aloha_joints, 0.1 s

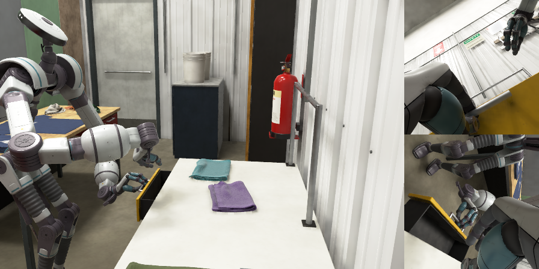R joints 70 51 -50 92 -66 84 26, 690 -195 937, 39 68 -62, -92 31 -24, 25, tips 22 36 153, 30 81 154, 6 81 155. L joints 39 28 -80 85 -104 -85 126, 573 20 731, 99 -7 -11, -11 1 -99, 0, tips 22 -48 151, 28 -64 153, 6 -62 152. Torso joints 487. Base. Camera 1114 -1736 1502, -13 96 -26, 99 13 0
[0.680, 0.483, -1.394, 1.482, -1.824, -1.481, 2.202, 0.00, 0.022, -0.048, 0.151, 0.028, -0.064, 0.153, 0.006, -0.062, 0.152, 1.227, 0.883, -0.877, 1.598, -1.153, 1.469, 0.447, 0.21, 0.022, 0.036, 0.153, 0.030, 0.081, 0.154, 0.006, 0.081, 0.155, 0.487, 0.000, 0.000, 0.000]

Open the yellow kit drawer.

[0.682, 0.493, -1.412, 1.502, -1.820, -1.494, 2.188, 0.00, 0.025, -0.075, 0.139, 0.029, -0.045, 0.144, 0.007, -0.059, 0.151, 1.227, 0.884, -0.876, 1.601, -1.153, 1.468, 0.448, 0.21, 0.022, 0.036, 0.154, 0.030, 0.081, 0.154, 0.006, 0.081, 0.155, 0.487, 0.000, 0.000, 0.000]
